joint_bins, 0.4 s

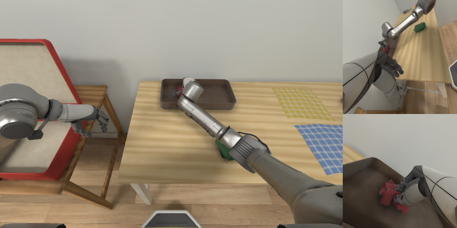R joints 40 13 -40 71 -10 -55 57, 808 -83 875, 35 0 -94, 94 -1 35, 5, tips 16 36 136, 26 56 136, 8 59 136, -12 52 131. L joints 5 68 -6 144 76 -70 0, 432 287 1003, 0 0 -100, -56 83 0, 36, tips 14 -24 135, 25 -77 136, 6 -77 135, -12 -77 131. Torso joints 774. Base. Head 0 50. Camera 132 2 1468, 64 0 -77, 0 -100 0

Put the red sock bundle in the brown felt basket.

128 128 129 129 142 120 120 0 128 128 128 128 128 128 128 128 128 128 128 128 128 128 128 128 128 128 128 89 128 128 128 128 128 128 128 128 128 128 128 128 128 128 128 128 128 128
